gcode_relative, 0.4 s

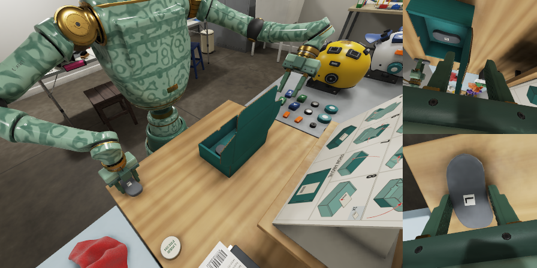R 300 -372 15, -1 0 -100, -2 100 0, 52. L 567 213 213, -3 -60 -80, 100 -3 -1, 43. Base. Camera 769 -422 591, -53 49 -69, 72 69 -7

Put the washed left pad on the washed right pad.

T1 G91 G1 X2.5 Y3.2 Z55.4 A0.0 B0.0 C0.0 S46.8
